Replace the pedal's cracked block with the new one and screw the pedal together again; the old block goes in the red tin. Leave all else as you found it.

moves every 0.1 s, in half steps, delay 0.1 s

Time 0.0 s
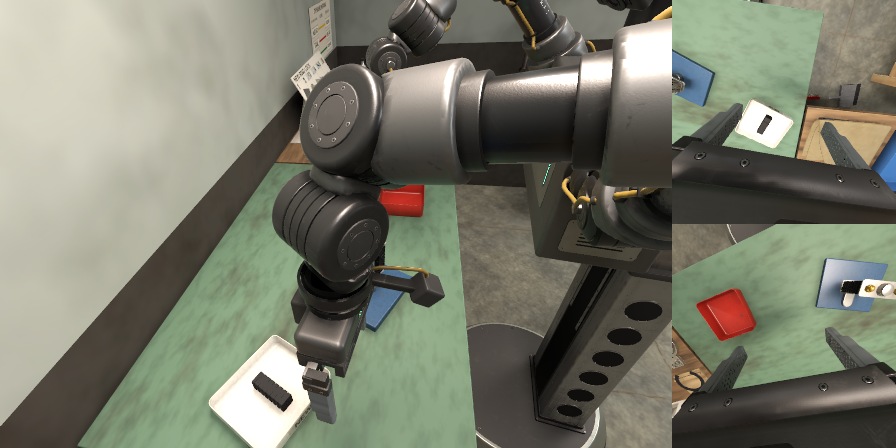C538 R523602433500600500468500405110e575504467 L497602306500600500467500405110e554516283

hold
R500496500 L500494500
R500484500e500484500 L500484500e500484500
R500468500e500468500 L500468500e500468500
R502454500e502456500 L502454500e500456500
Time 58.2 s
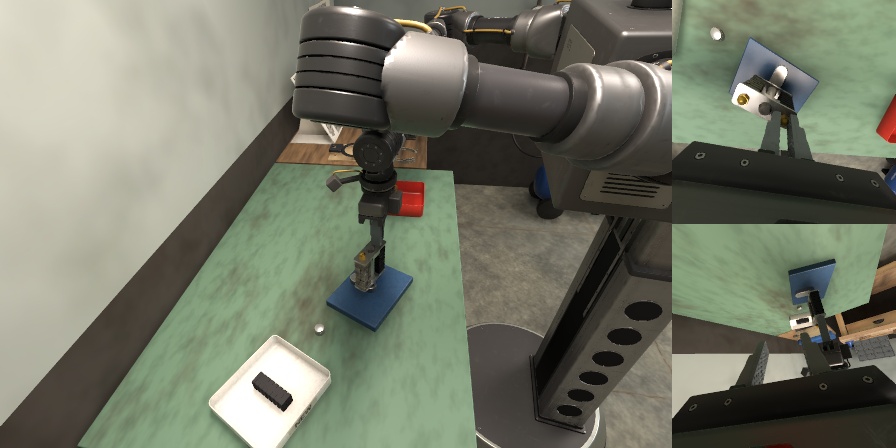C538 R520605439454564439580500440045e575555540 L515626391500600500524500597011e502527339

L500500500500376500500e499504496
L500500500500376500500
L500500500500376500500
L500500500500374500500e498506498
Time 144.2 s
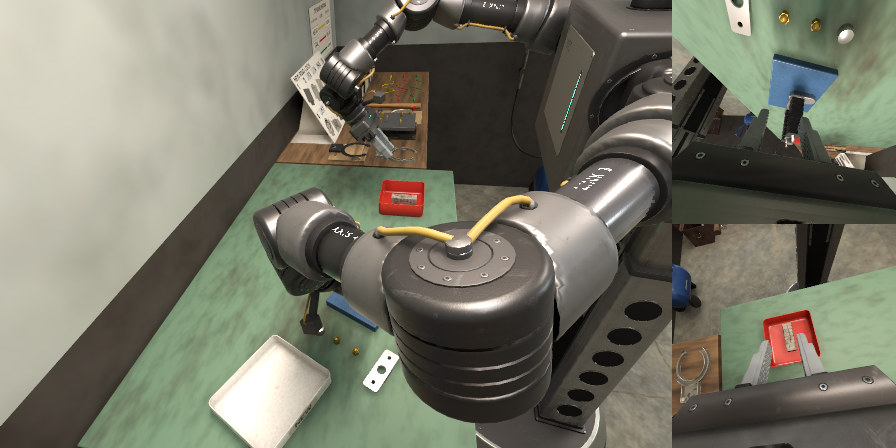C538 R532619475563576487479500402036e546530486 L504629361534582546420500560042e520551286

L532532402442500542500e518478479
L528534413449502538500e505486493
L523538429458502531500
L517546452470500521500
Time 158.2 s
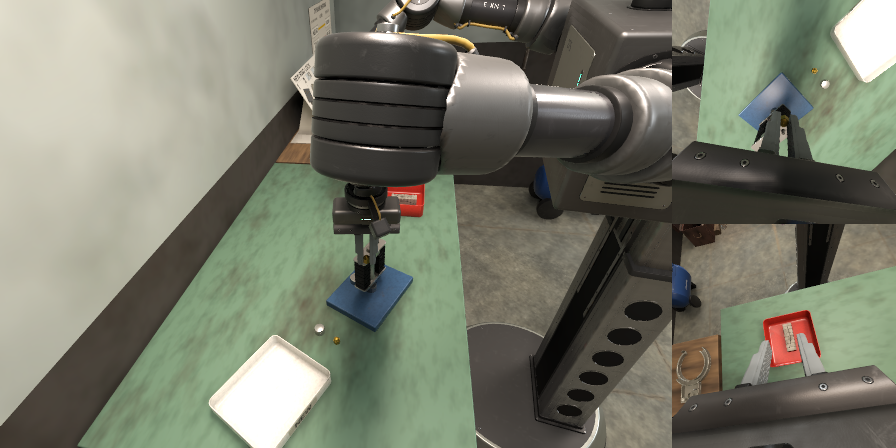C538 R532619475563577487479500402036e546530486 L509619372499600500400499500011e507527314

L531504597502436498500
L528508580502446500500
L518514548502468500500e493504554
L509518520500486500500e495508528
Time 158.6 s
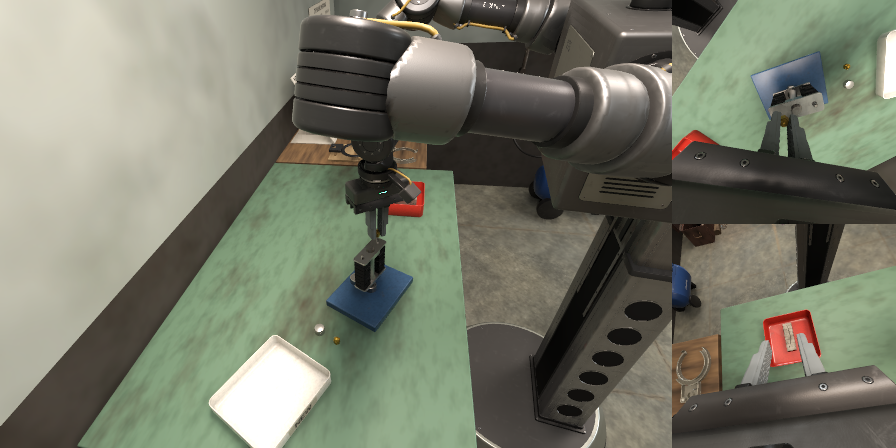C538 R532619475563577487479500402036e546530486 L515620390500600500408500460011e503527334

hold
L500506498
hold
hold
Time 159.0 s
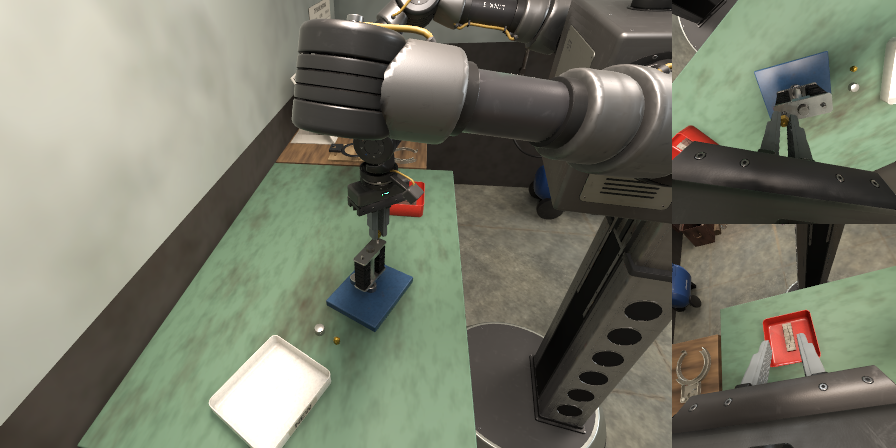C538 R532619475563577487479500402036e546530486 L515623391500600500410500457011e502528337

hold
L500504498
L499508496
L498512498
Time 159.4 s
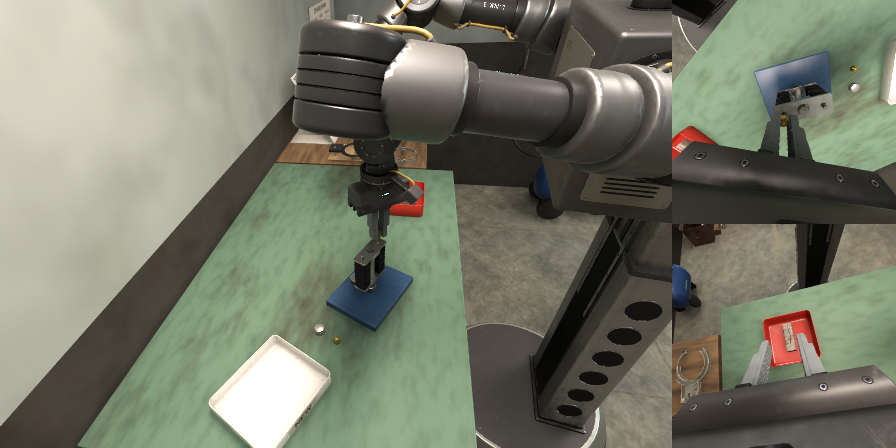C538 R532619475563577487479500402036e546530487 L516623391500600500410500457011e502528337

L500512500
L500510500
L500508500
hold
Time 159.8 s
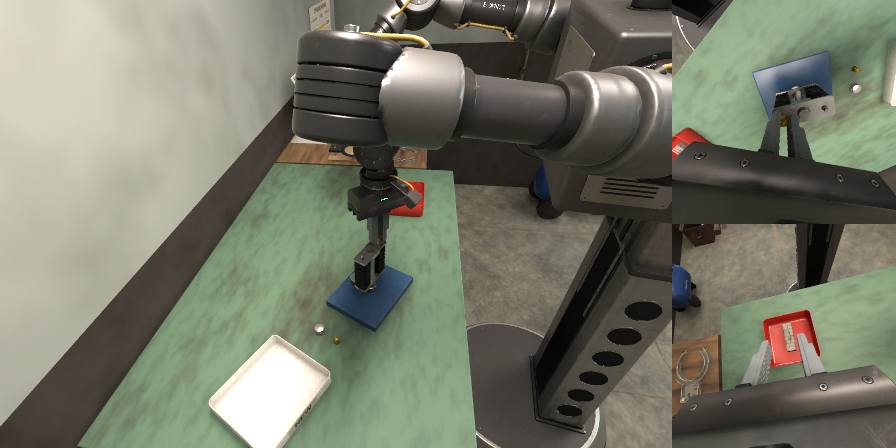C538 R532619475563577487479500402036e546530487 L515625391500600500410500457011e502530337

L500502500500508500500
L500500500500546500500
L500500500500588500500
L500500500500612500500e502490502
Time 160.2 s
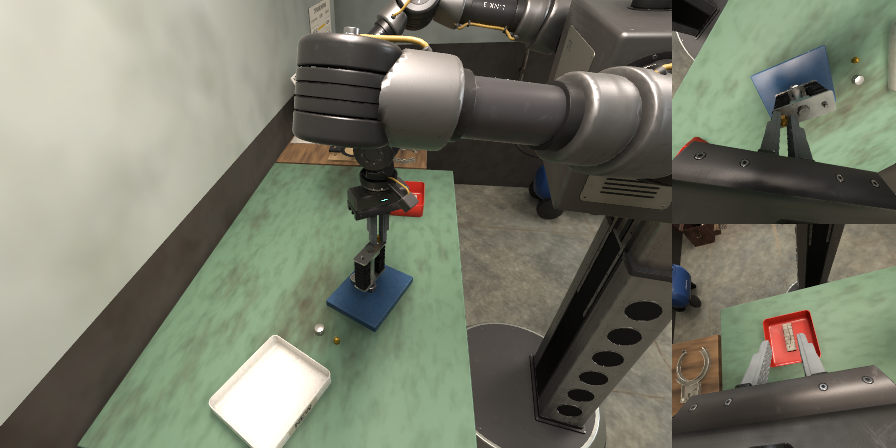C538 R532619475563577487479500402036e546530487 L515626391500600500403500476011e502531337

L500500500500618500500
L500500500500618500500
L500500500500618500500
L500502500500618500500e502492502
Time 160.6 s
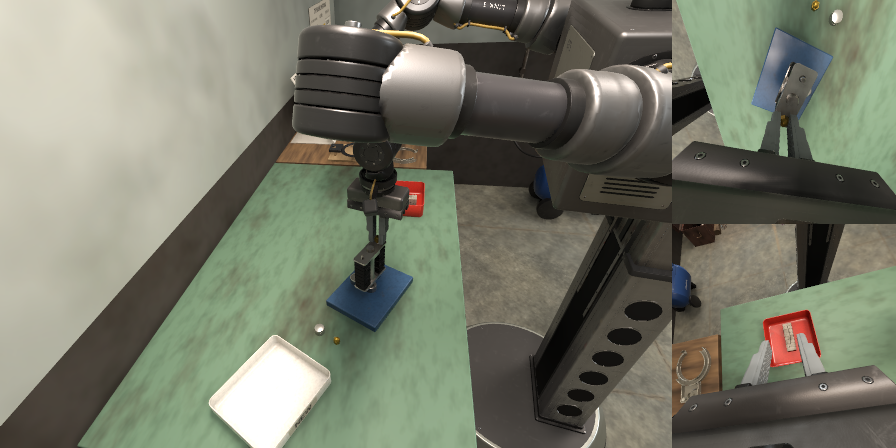C538 R532619475563577487479500402036e546530487 L515626391500600500416500555011e502530338

L500502500500616500500
L500502500500616500500
L500502500500616500500e501494504
L500502500500618500500
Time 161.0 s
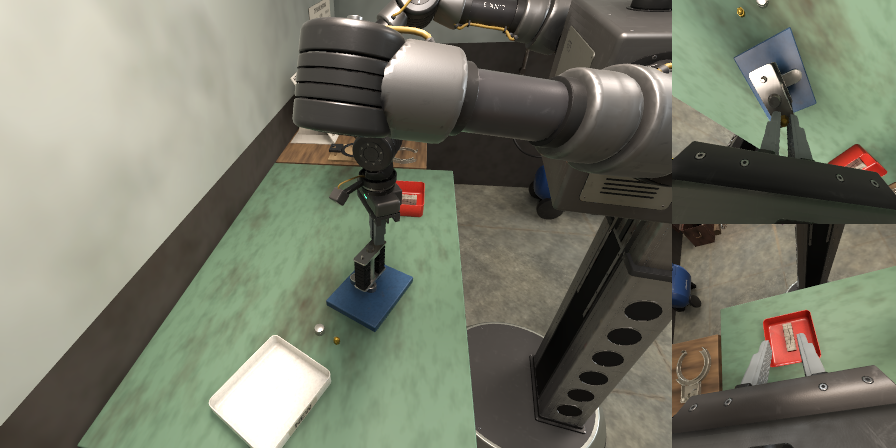C538 R532619475563577487479500402036e546530486 L515626391500600500483500599011e502529338

L500502500500618500500
L500502500500618500500
L500502500500618500500e503490507
L502502500500618500500
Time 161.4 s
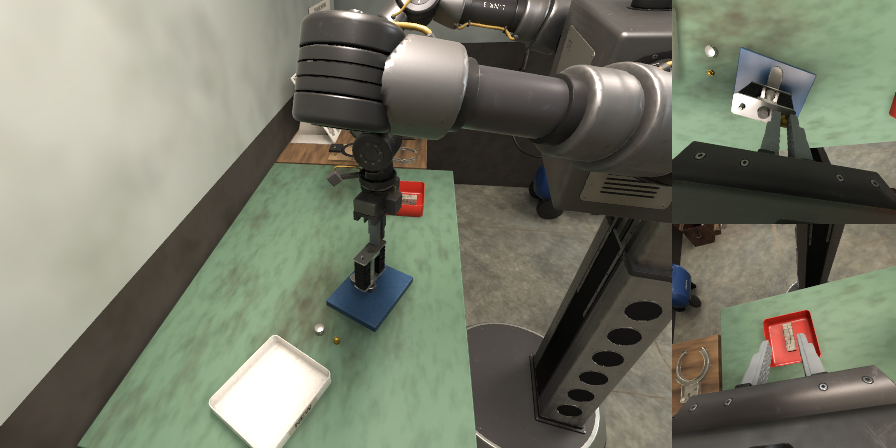C538 R532619475563577487479500402036e546530487 L515626391500600500561500579011e502527338

L502502500500616502500
L502502500500616500500
L502502498500618500500e501494504
L502502498500618500500
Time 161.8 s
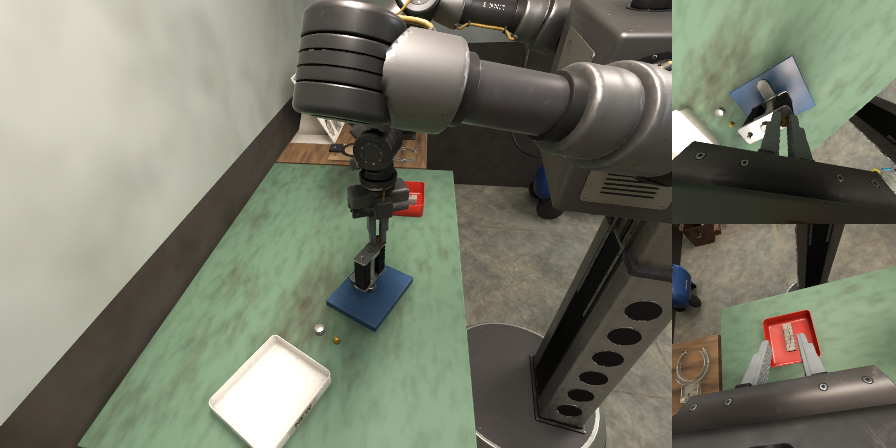C538 R532619475563577487479500402036e546530486 L515626391500600500600500509011e503526339

L502502498500616500500
L500502498500618500500
L500502498498618500500e503492509
L500502498498616500500
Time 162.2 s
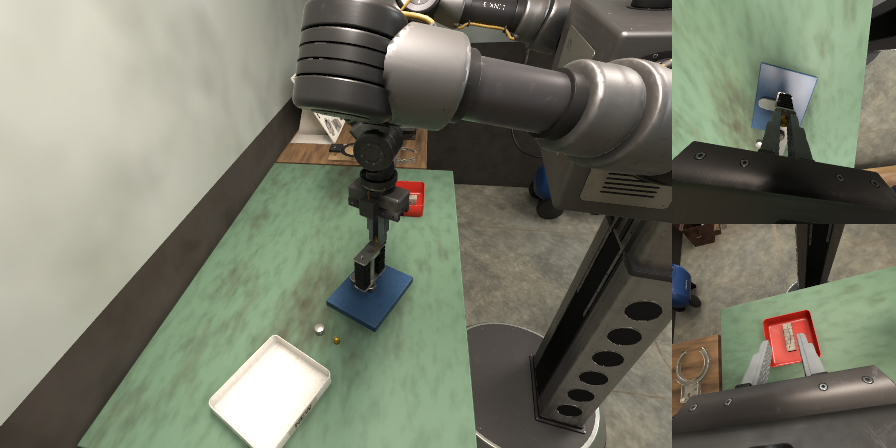C538 R532619475563577487479500402036e546530487 L515626391500600501575500433011e503525340

L500502498500618500500
L500502498500618500500e502492502
L500502498500612500500
L500502498500574500500
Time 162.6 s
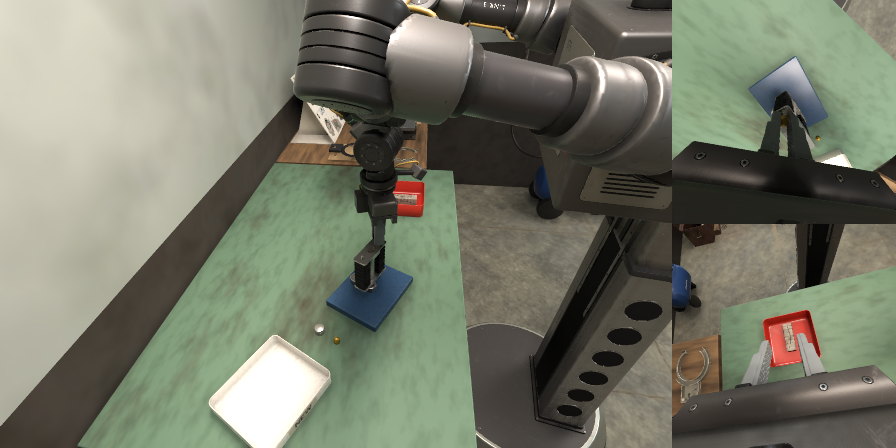C538 R532619475563577487479500402036e546529487 L515626391500600500502500400011e503523340

hold
hold
hold
L500500500
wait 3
L500500500500500500510
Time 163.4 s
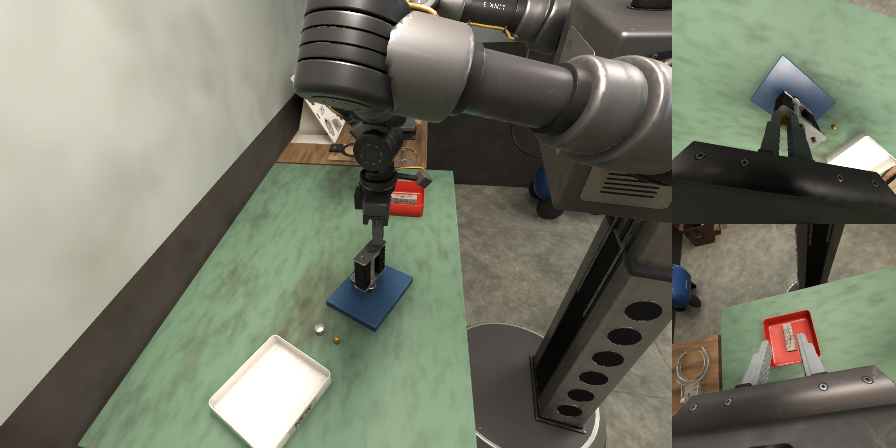C538 R532619475563577487479500402036e546530487 L515626391500600500480500402011e504522341

L500500500500500500506
hold
hold
L500500498500482500500
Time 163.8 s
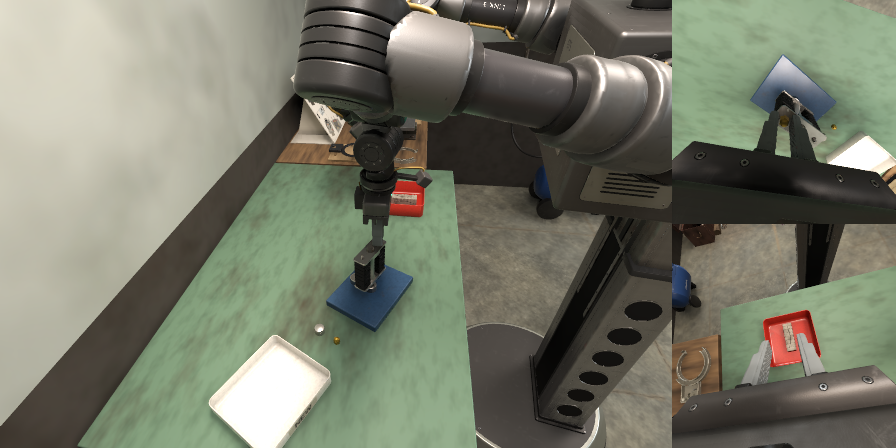C538 R532619475563577487479500402036e546529487 L515626391500600500480500402017e503523341

L500498498500438500500
L500496500500398500500
L500498500500380500500e500502500
L500498500500374500500
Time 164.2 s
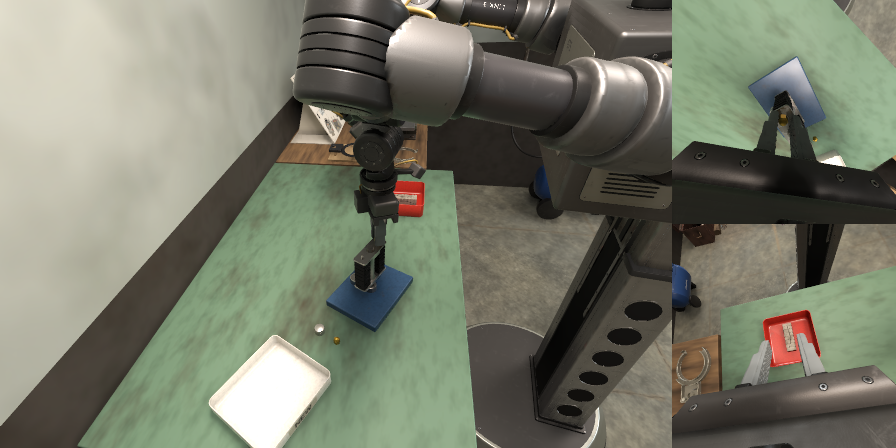C538 R532619475563577487479500402036e546529487 L515626391500600500528500404017e503523340

L500498500500376500500
L500498500500376500500
L500500500500374500500e498506498
L500500500500376500500
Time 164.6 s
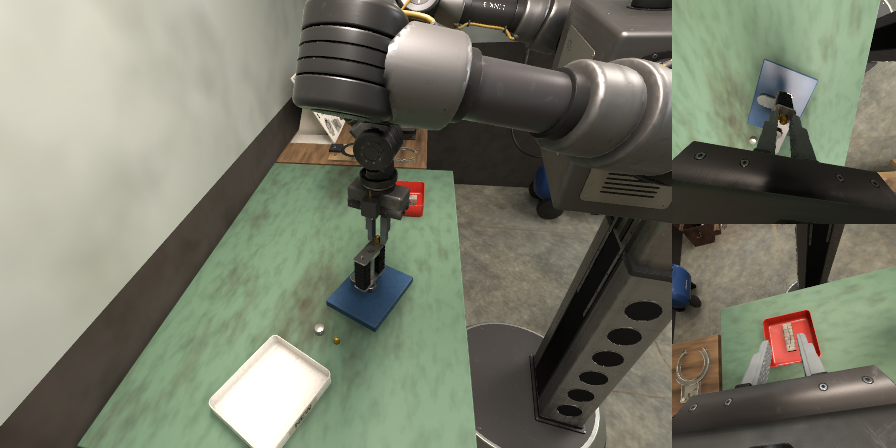C538 R532619475563577487479500402036e546529487 L515625391500600500592500460017e503525339

L500500500500376500500
L502500500500376500500e498506498
L500500500500376500500
L500500500500376500500
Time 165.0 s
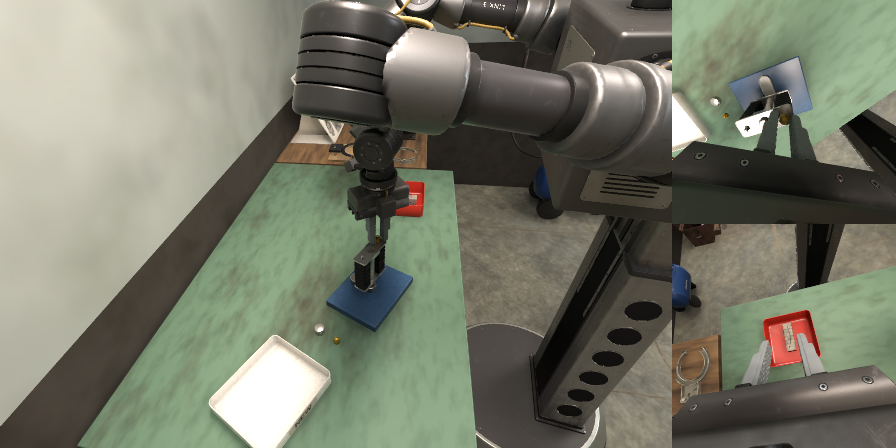C538 R532619475563577487479500402036e546530487 L515625391500600500589500545017e503526339

L500500500500376500500e500502500
L500498500500376500500
L500498500500376500500
L500500500500376500500
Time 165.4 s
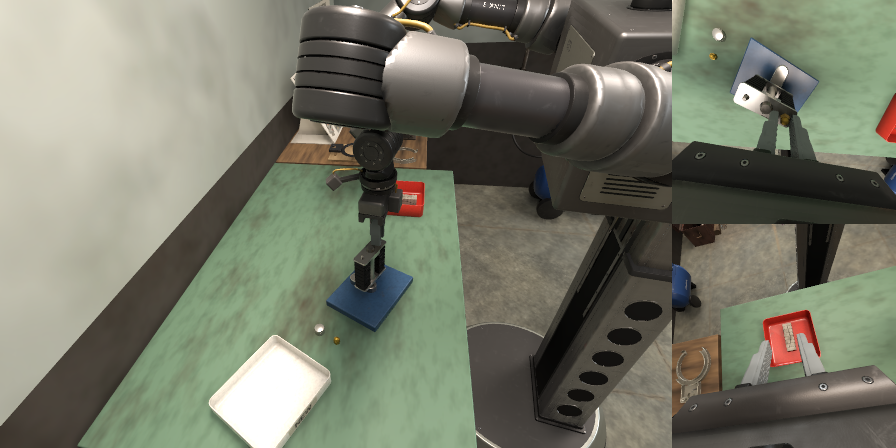C538 R532619475563577487479500402036e546530487 L515625391500600500524500597017e503527338

L500500500500374500500e500502502
L500500500500376500500
L502498500500374500500
L502500500500376500500
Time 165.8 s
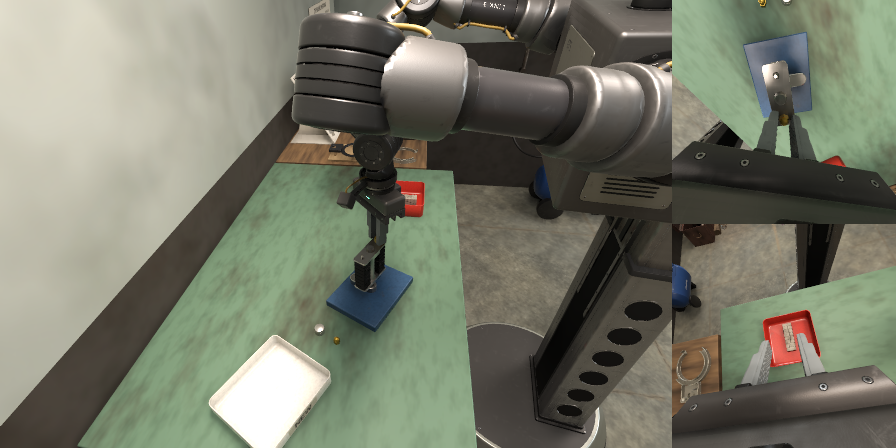C538 R532619475563577487479500402036e546529487 L515625391500600500440500580017e502528338

L500500500500376500500e498504498
L498502500500376500500
L500502500500376500500
L502504500500394500500
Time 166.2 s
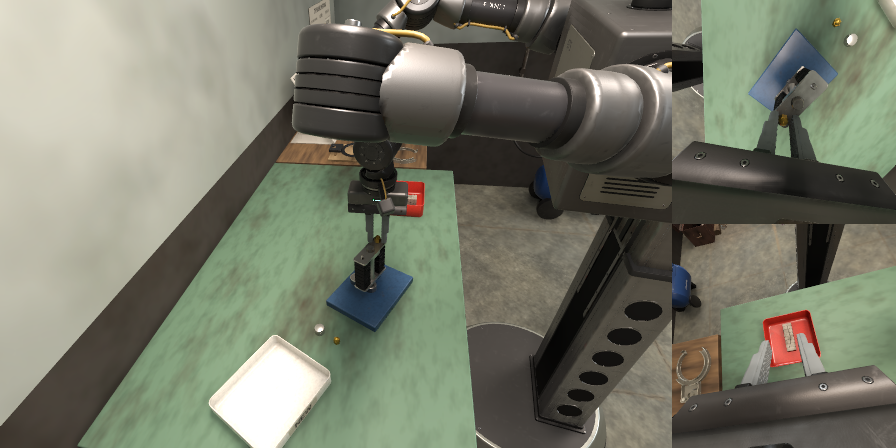C538 R532619475563577487479500402036e546529487 L515625391500600500400500506017e502529338

L500502500500438500500
L500502500
hold
hold
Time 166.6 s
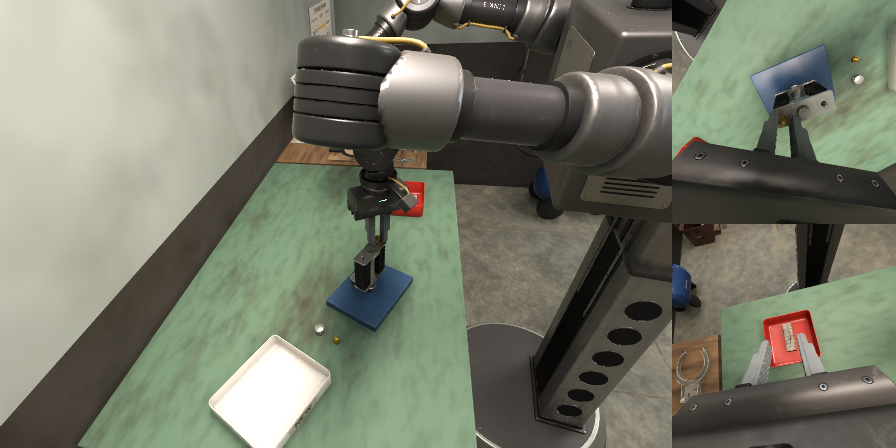C538 R532619475563577487479500402036e546530487 L515626391500600500405500468017e502531337

L500498500500500500483
hold
L500500500
hold
L500500500500504500500
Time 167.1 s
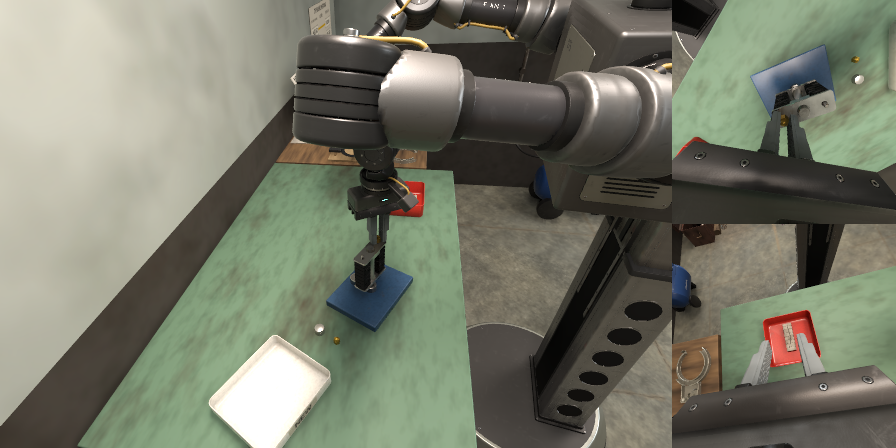C538 R532619475563577487479500402036e546529487 L515626391500600500405500468011e502531337

L500500500500540500500e502492502
L500500500500586500500
L500500500500614500500
L500500500500622500500e502492502
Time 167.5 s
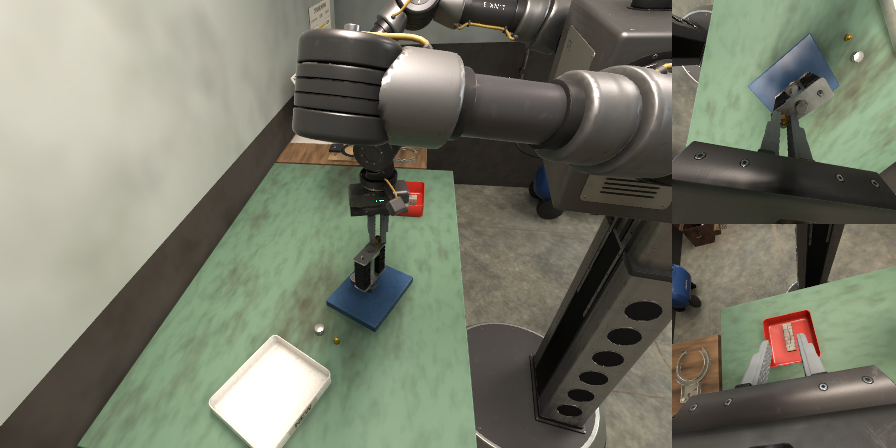C538 R532619475563577487479500402036e546530487 L515626391500600500400500507011e502530338

L500500500500624500500
L500500500500624500500
L500500500500622500500e502492502
L500500500500624500500
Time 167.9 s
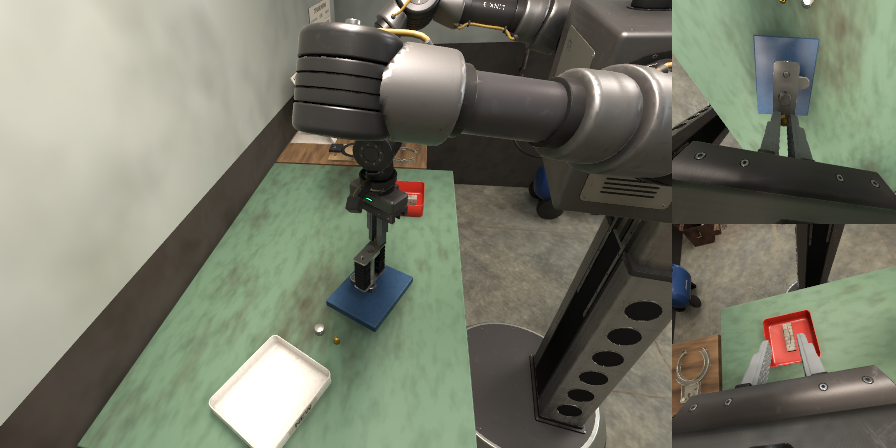C538 R532619475563577487479500402036e546530487 L515626391500600500440500580011e502529338

L500500500500626500500
L500500500500626500500e502490502
L500500498500624500500
L500500498500624502500
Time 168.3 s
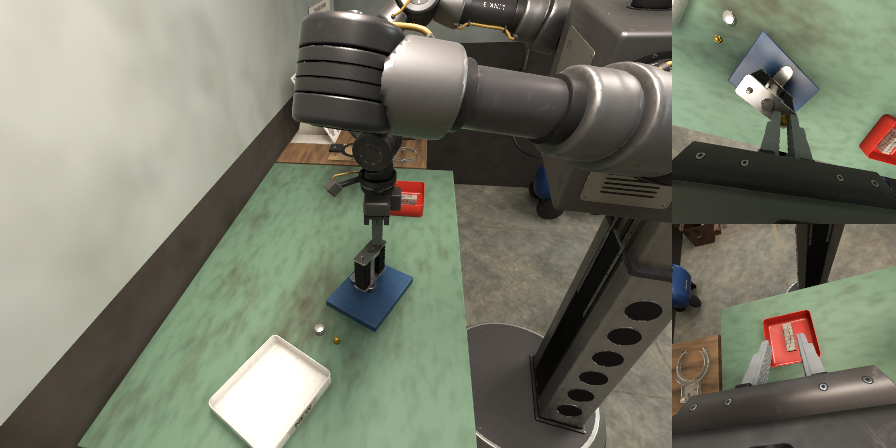C538 R532619475563577487479500402036e546530487 L515626391500600500524500597011e502528338

L500500498500624502500
L500502498500624500500e502492502
L500502498500624500500
L500502498500624500500
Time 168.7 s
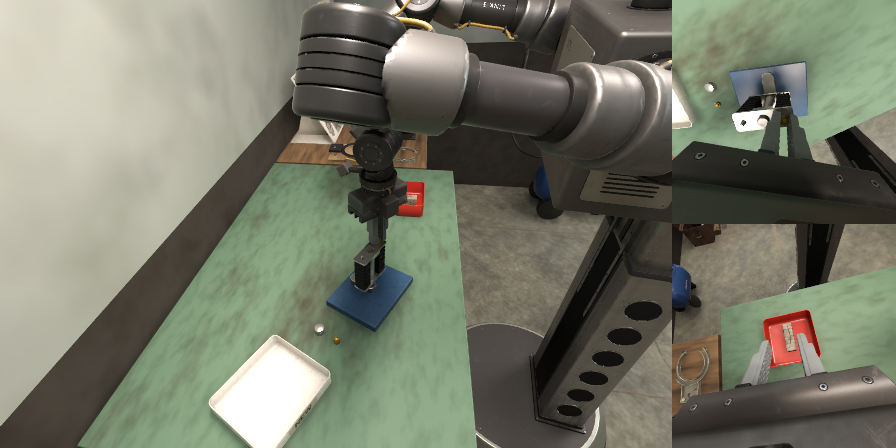C538 R532619475563577487479500402036e546530487 L515626391500600500590500544011e503526339

L500502498500624500500e502492502
L500502498500624500500
L500502498500624502500
L500502498500624502500
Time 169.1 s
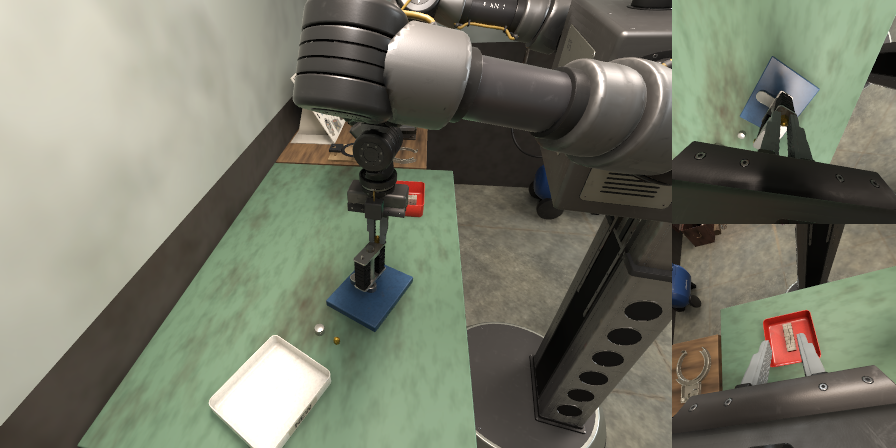C538 R532619475563577487479500402036e546529487 L515626391500600501592500461011e503525340

L498502498498626502500e501494506
L498502498498624500500
L498502498498624500500e503488507
L498502498500620500500
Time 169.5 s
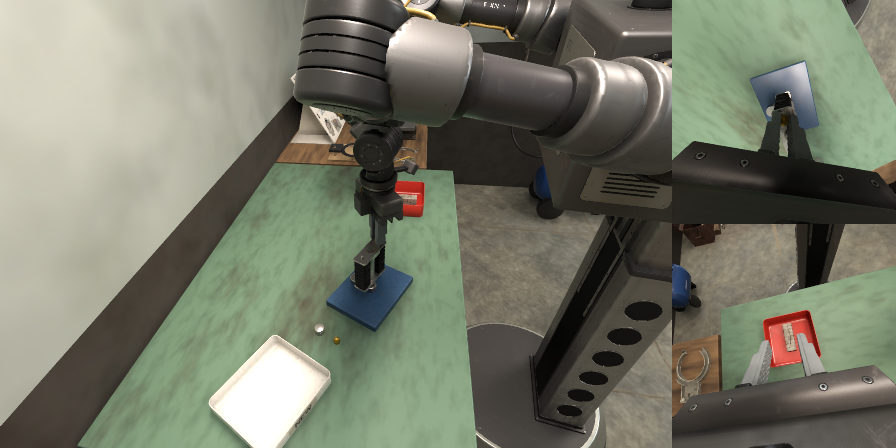C538 R532619475563577487479500402036e546530487 L515626391500600500529500404011e503524340

L498502498500586502500
L498502500500538502500
hold
L498502500500500500500
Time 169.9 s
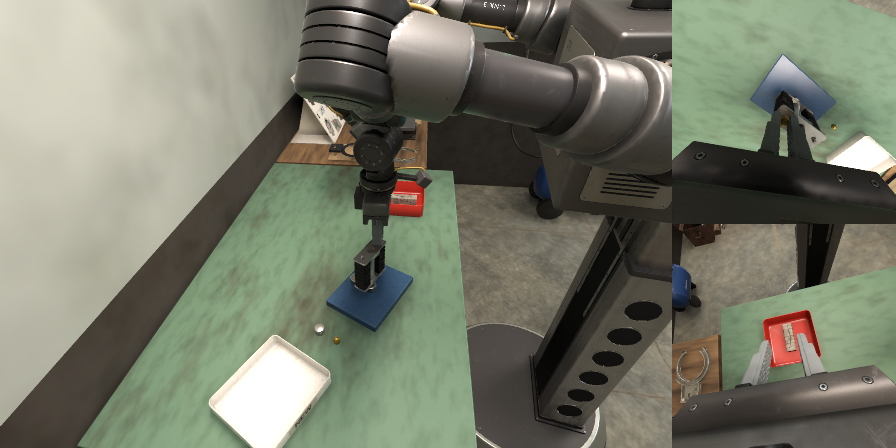C538 R532619475563577487479500402036e546530487 L515626391500600500480500402011e504523341

hold
hold
L500500500500500500500
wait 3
L500500500500500500510
L500500500500500500506
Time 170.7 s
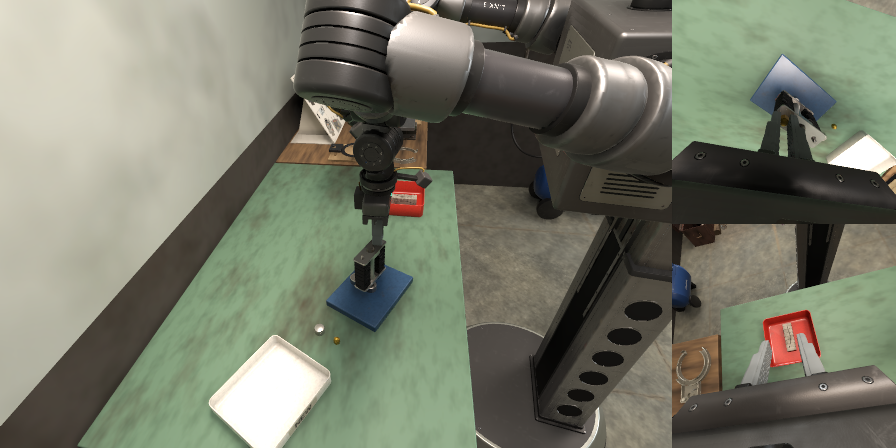C538 R532619475563577487479500402036e546530487 L515626391500600500479500402011e504523341

hold
hold
L498500498500488500500
L498498500500446500500
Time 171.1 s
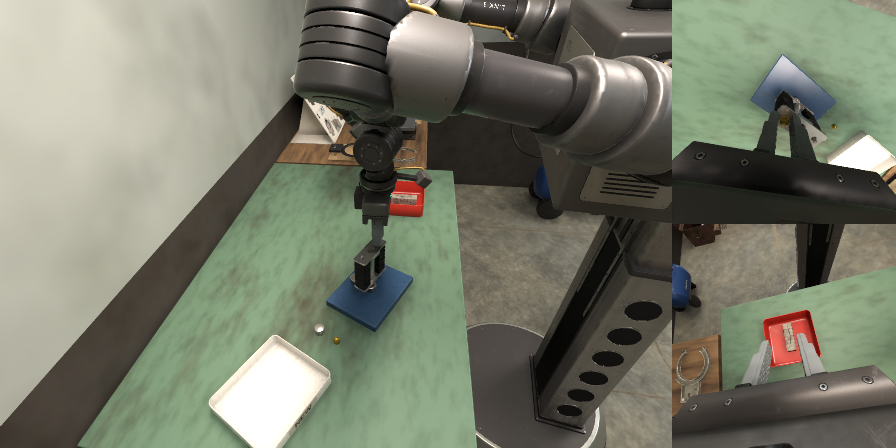C538 R532619475563577487479500402036e546530487 L515626391500600500479500402017e504523341

L500496500500402500500
L500496500500380500500e500502498
L500496500500376500500
L500498500500376500500
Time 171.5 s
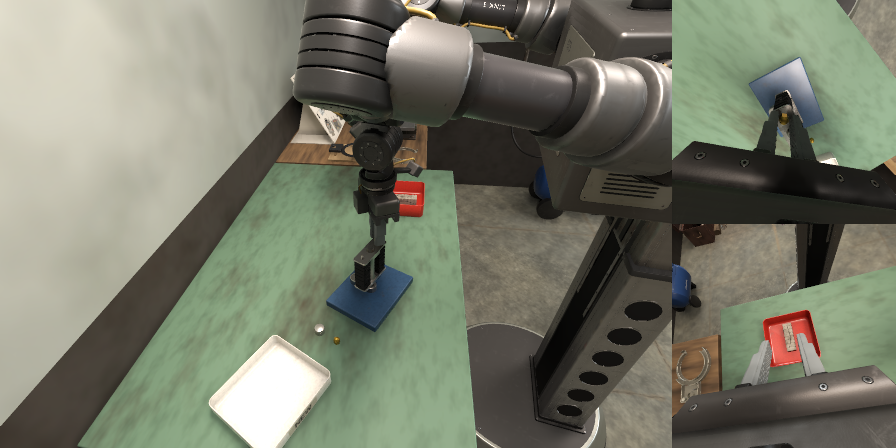C538 R532619475563577487479500402036e546530487 L515626391500600500535500406017e503523340

L502500500500376500500
L500500498500374500500e498506498
L500500500500374500500
L500500500500376500500
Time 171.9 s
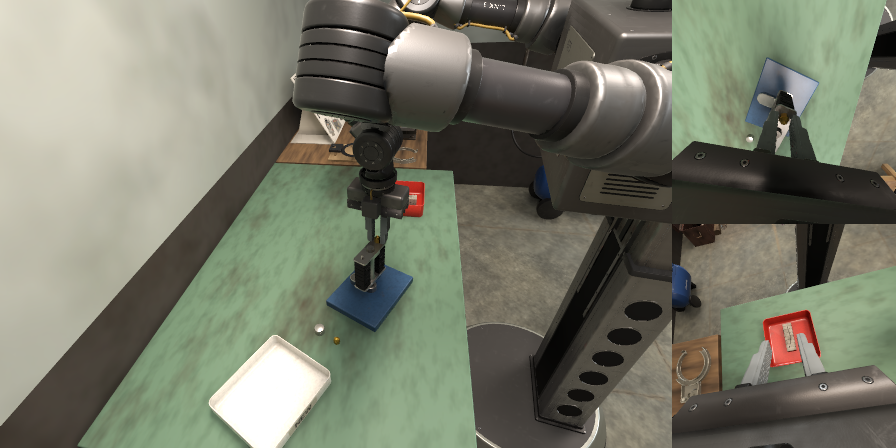C538 R532619475563577487479500402036e546530487 L515625391500600500594500466017e503525339

L502500500500376500500e500504500
L500500500500376500500
L500500500500374500500
L500500500500374500500e498506500
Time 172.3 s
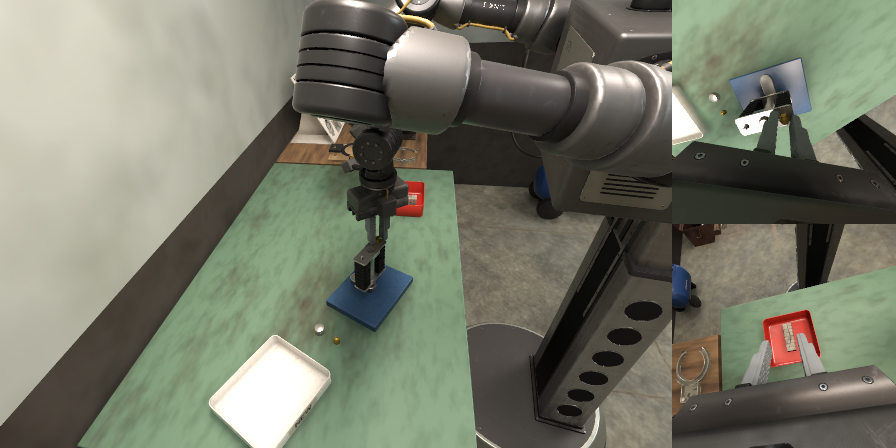C538 R532619475563577487479500402036e546530487 L515625391500600500587500550017e503526339

L500498500500376500500
L500498500500376500500
L502500500500376500500e500506500
L500500500500376500500
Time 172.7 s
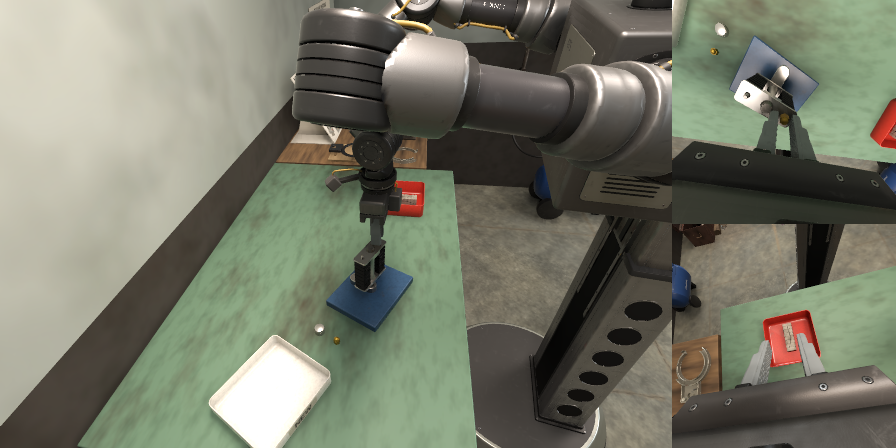C538 R532619475563577487479500402036e546530487 L515625391500600500517500599017e502527338

L500500500500376500500
L500500500500374500500e498504498
L502500500500374500500
L502500500500376500500
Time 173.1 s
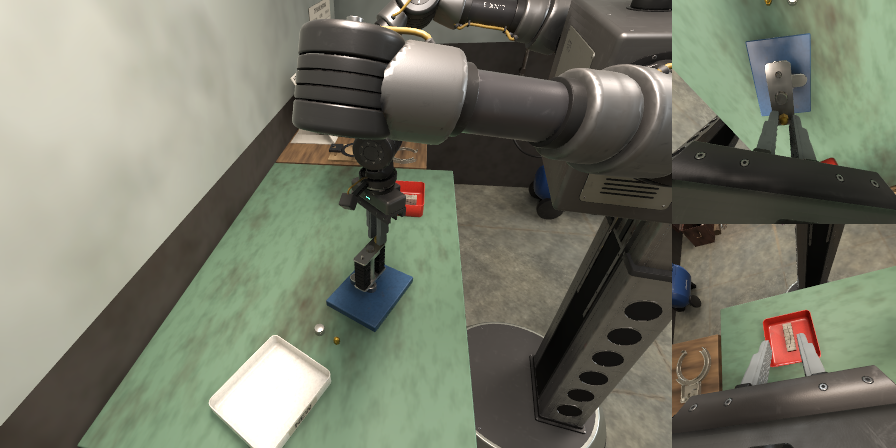C538 R532619475563577487479500402036e546530487 L515625391500600500436500576017e502529338

L502504500500376500500
L500504500500376500500e498508500
L500504500500388500500
L500502500500428500500
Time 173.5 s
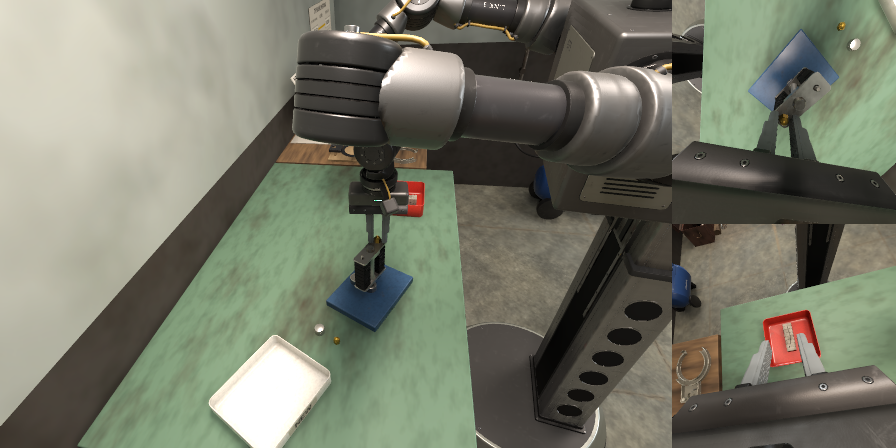C538 R532619475563577487479500402036e546530487 L515626391500600500400500500017e502530337

L500502500
hold
L500500500500500500500
hold
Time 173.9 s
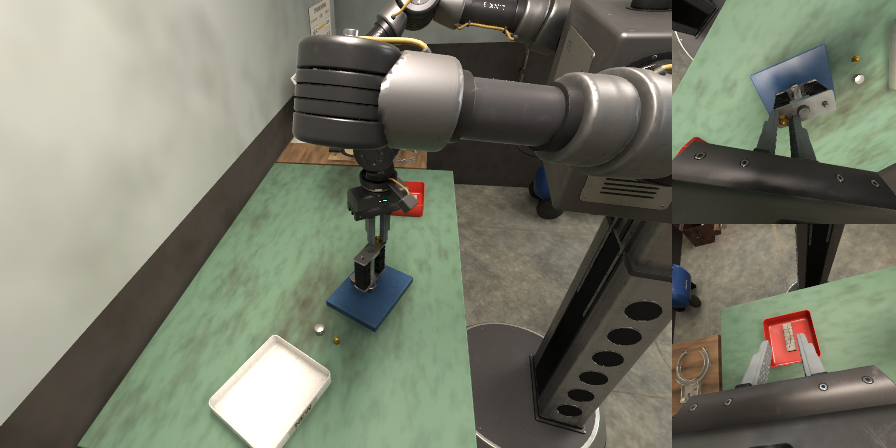C538 R532619475563577487479500402036e546530487 L515626391500600500405500468017e502531337

L500500500500500500483
hold
hold
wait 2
L500500500500530500500
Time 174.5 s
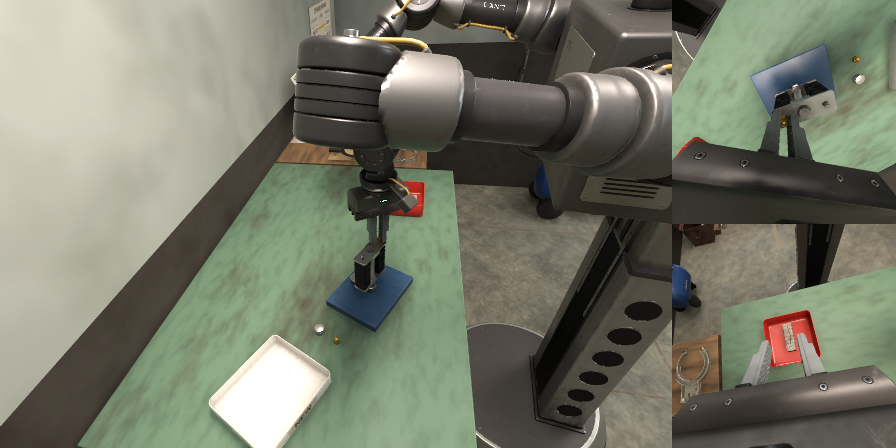C538 R532619475563577487479500402036e546530487 L515626391500600500405500468011e502531337

L500500500500578500500e502492502
L500500500500612500500
L500500500500622500500
L500500500500624500500e501492504
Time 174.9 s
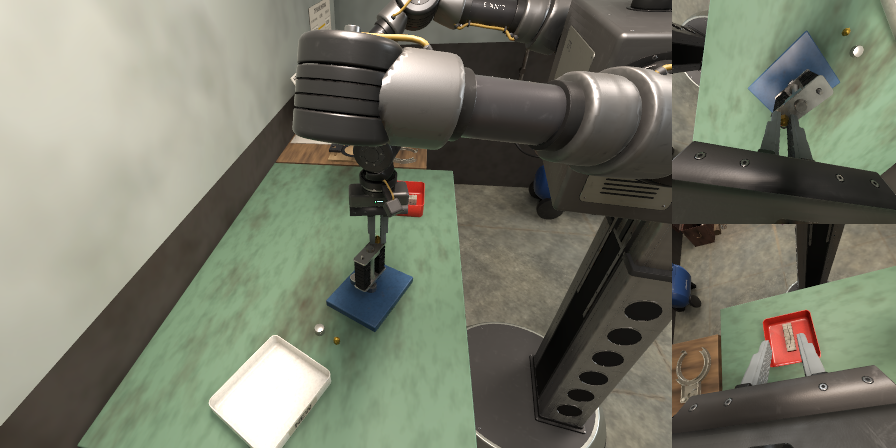C538 R532619475563577487479500402036e546530487 L515626391500600500401500513011e502530338

L500500500500624500500
L500500500500626500500
L500500500500624502500e502492502
L500500500500624502500
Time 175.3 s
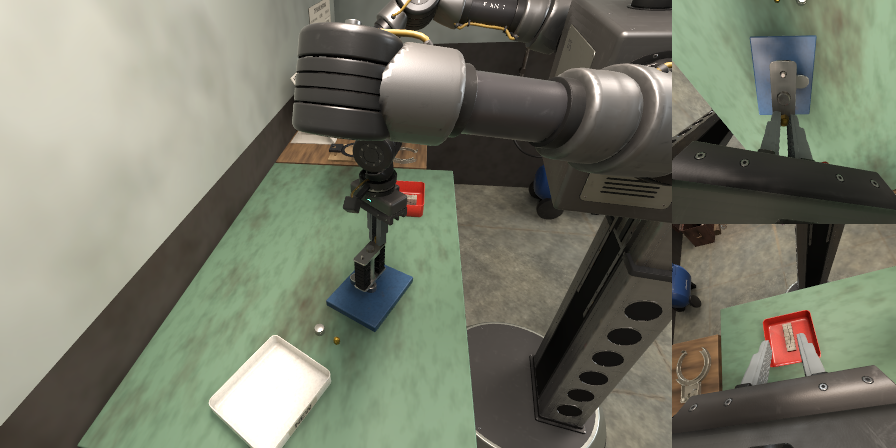C538 R532619475563577487479500402036e546530487 L515626391500600500446500584011e502529338

L500500500500624500500
L500500500500624500500e502492502
L500500498500626500500
L500500498500624500500
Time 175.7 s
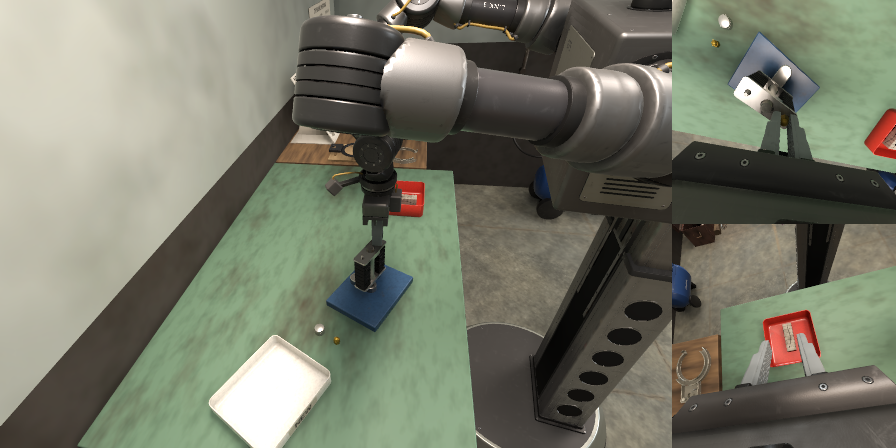C538 R532619475563577487479500402036e546530486 L515626391500600500529500596011e502528339

L500500498500624500500e503488505
L500500500500624500500
L500500500500626502500
L500500500500626502500
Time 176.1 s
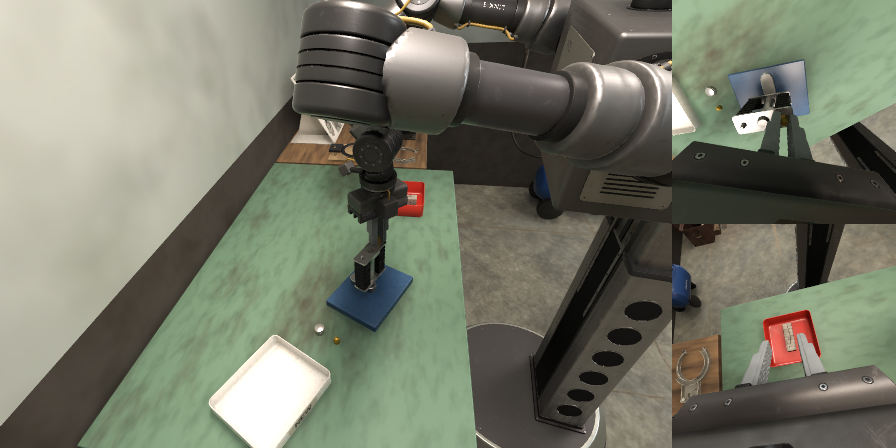C538 R532619475563577487479500402036e546530487 L515626391500600500592500539011e503526339

L500500500500626500500
L500500500500622500500e502492502
L500500500500624500500
L500500498500624500500
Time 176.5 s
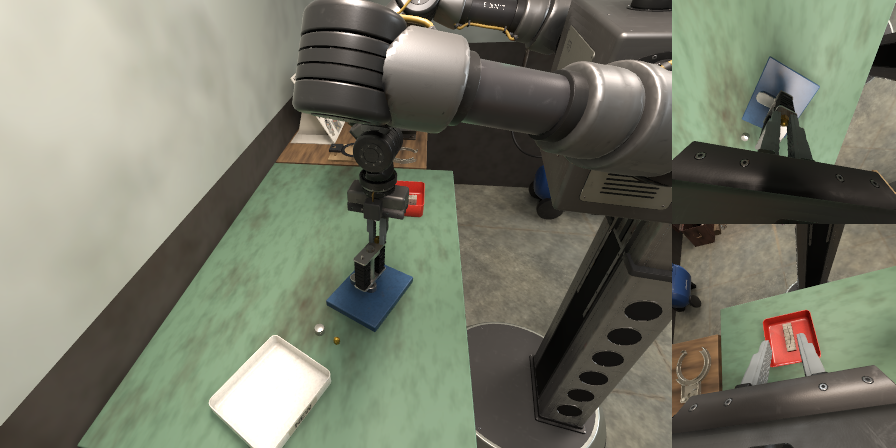C538 R532619475563577487479500402036e546530486 L515626391500600500589500454011e503525340

L500500498500624500500e503490505
L500500498500624500500
L500500500500624500500
L500500500500592502500
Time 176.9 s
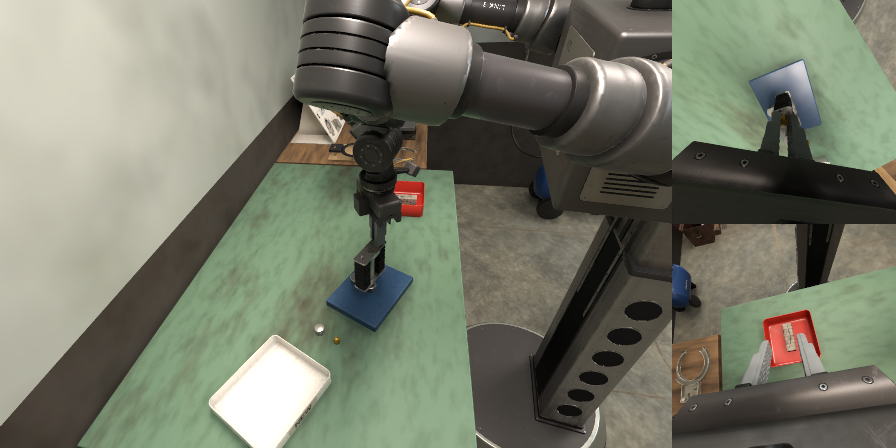C538 R532619475563577487479500402036e546530487 L515626391500600500522500402011e503523340

L500500500500548502500
hold
L500500500500502500500
hold
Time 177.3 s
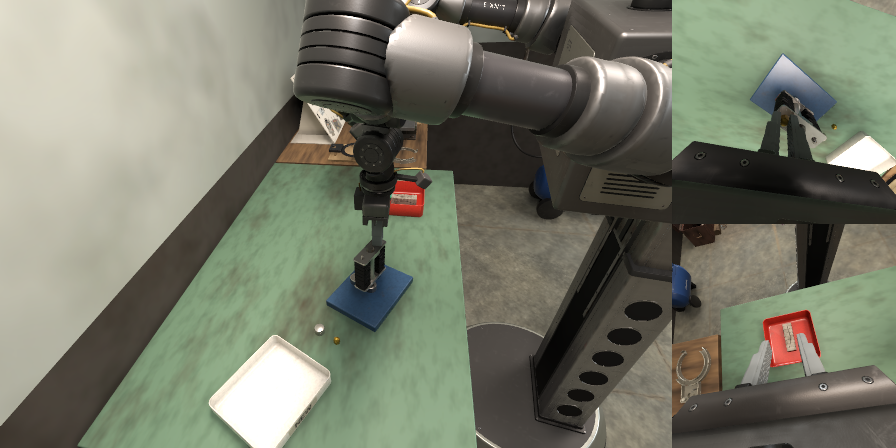C538 R532619475563577487479500402036e546530486 L515626391500600500480500402011e503523341

hold
L500500500500500500510
L500500500500500500506
hold
L499500496
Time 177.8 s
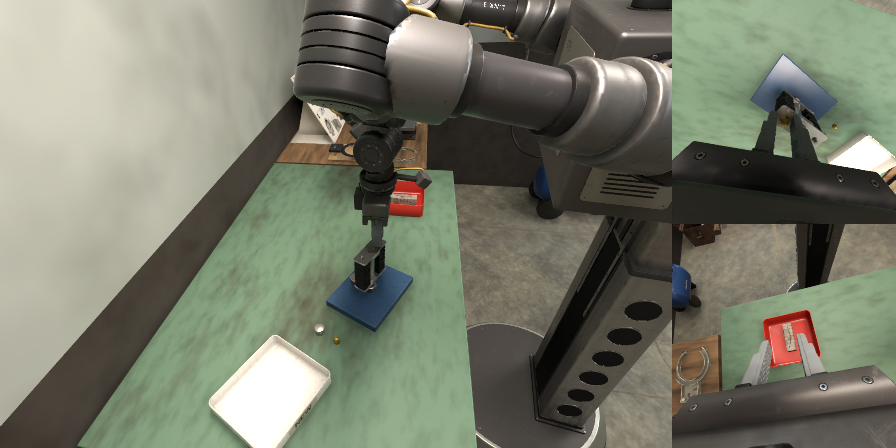C538 R532619475563577487479500402036e546530487 L515626391500600501480501402021e503523341

L499500496500488500500
L500496498500446500500e502496502
L500494498498404500500
L502494500500380500500
